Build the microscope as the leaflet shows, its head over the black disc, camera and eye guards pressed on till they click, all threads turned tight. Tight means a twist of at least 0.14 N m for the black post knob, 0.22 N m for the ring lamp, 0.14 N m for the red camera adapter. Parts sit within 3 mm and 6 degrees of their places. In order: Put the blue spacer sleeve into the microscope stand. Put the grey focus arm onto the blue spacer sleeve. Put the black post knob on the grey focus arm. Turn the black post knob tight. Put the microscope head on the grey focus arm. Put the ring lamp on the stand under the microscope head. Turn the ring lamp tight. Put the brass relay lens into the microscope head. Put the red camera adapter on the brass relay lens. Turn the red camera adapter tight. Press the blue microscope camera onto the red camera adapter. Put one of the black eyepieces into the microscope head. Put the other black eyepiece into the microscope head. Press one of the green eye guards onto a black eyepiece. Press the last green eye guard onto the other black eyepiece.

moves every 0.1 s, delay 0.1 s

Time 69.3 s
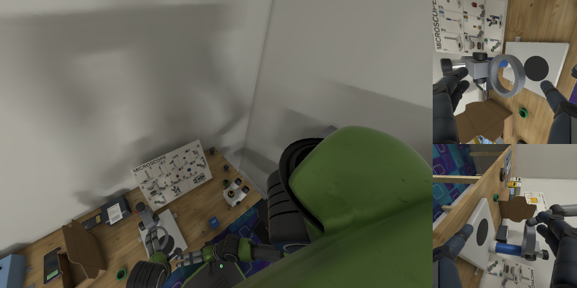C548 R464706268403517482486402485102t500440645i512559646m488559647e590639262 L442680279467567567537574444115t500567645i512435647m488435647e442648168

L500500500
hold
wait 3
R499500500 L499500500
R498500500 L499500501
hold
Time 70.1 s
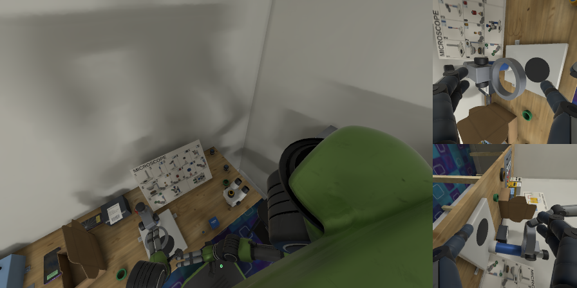C548 R464706268403517482486402485102t500440645i512559646m488559647e590639262 L442680279468567567535574443115t500567645i512435647m488435647e442648168

hold
hold
L509495508499514502500
R500500500 L519490517499528505500
L526489523499537507500
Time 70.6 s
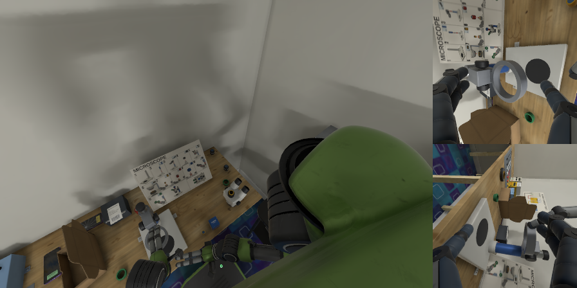C548 R464706269403517482486402485102t500440645i512559646m488559647e590640262 L445679282477567571525574438115t500567645i512435647m488435647e443649171

L527492525499539508500
L527495526499540509500
L527498527499540510500
L527501527499539512500
L526504528499538514500
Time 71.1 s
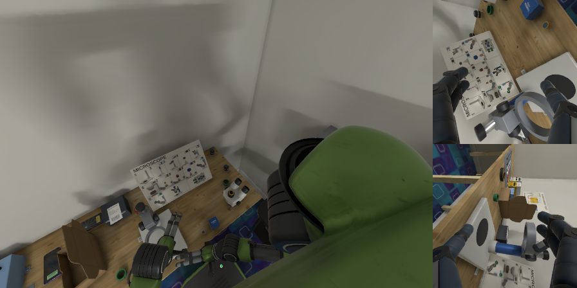C548 R464706269403517482486402485102t500440645i512559646m488559647e590640262 L458677294512567573474573437115t500567645i512435647m488435647e444654183

L527506530498537517500
L529507532497536518500
L535507535497536519500
L539507538496535518500
L544506541496533515500
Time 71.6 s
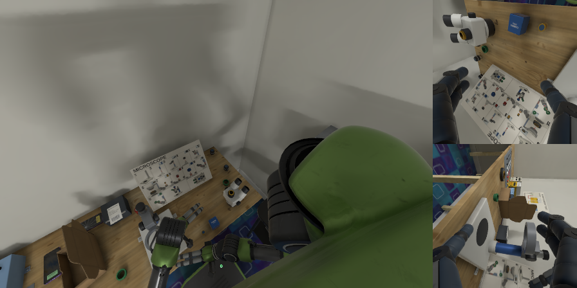C548 R464706269403517482486402485102t500440645i512559646m488559647e590640262 L473680308531576557426557464115t500567645i512435647m488435647e447657205

L547505542496531511500
L549504542495531505500
L549502542494531501500
L548501540494534500500
L546501537495536502500
